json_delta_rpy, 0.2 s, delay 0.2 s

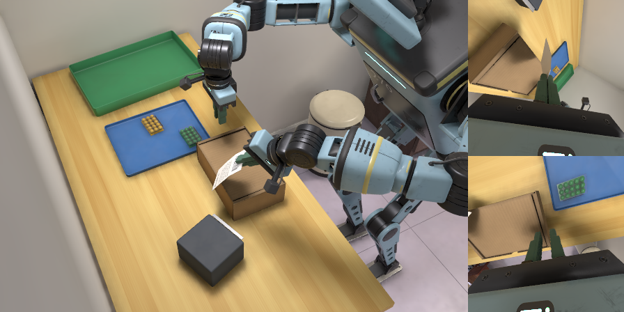R 594 -138 141, 0 1 -100, -2 -100 -1, 16. L 634 70 193, 37 -64 -68, 49 -48 73, 0. Base. Camera 993 749 1086, -29 -59 -75, -89 45 -1

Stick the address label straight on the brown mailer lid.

{"left": {"position": {"x": -6.4, "y": -9.4, "z": -3.4}, "rotation": {"roll": -1.4, "pitch": 0.0, "yaw": -7.8}}}
